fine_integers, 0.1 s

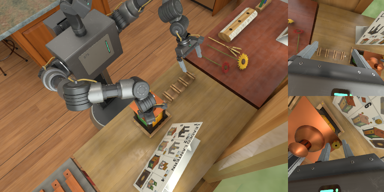R 574 -77 201, 0 1 -100, 87 -49 0, 38. L 589 261 344, 47 0 -88, -6 -100 -3, 110. Base. Camera 854 -311 1142, -36 30 -88, 75 66 -8
57444,-7730,20137,-27043,-15876,-117,3816,58943,26146,34438,-30300,1076,-7601,10975,0,0,0

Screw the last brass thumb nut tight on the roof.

57487,-7845,20119,-22275,-22210,-19,3816,58920,26078,34461,-30297,1082,-7602,10975,-9,2,-4
